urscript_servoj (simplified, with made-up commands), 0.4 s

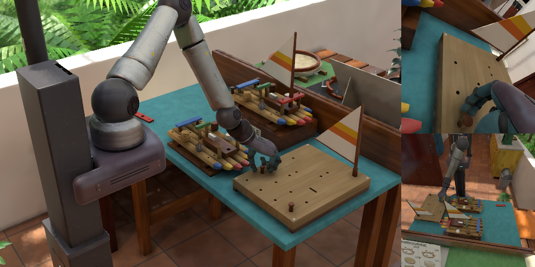R joints -27 65 -31 112 -2 -20 51, 523 -51 66, 0 0 -100, 86 -51 0, 33, tips 15 23 124, 23 70 125, 6 71 125, -10 40 66, -22 39 59. Torso joints 819. Base. Camera -421 -1022 986, 51 70 -50, 80 -60 -3
servoj([-0.4638, 1.1361, -0.5389, 1.9571, -0.0309, -0.3453, 0.8953])
rq_move(168)
set_thumb([0.015, 0.023, 0.124])
set_index([0.023, 0.070, 0.125])
set_middle([0.006, 0.071, 0.125])
set_ring([-0.010, 0.040, 0.066])
set_little([-0.022, 0.039, 0.059])
set_torso([0.819])
set_base([0.000, 0.000, 0.0000])

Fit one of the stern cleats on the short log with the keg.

rq_move(195)
set_thumb([0.015, 0.029, 0.124])
set_index([0.023, 0.065, 0.125])
set_middle([0.006, 0.065, 0.125])
set_ring([-0.010, 0.040, 0.065])
set_little([-0.021, 0.039, 0.059])
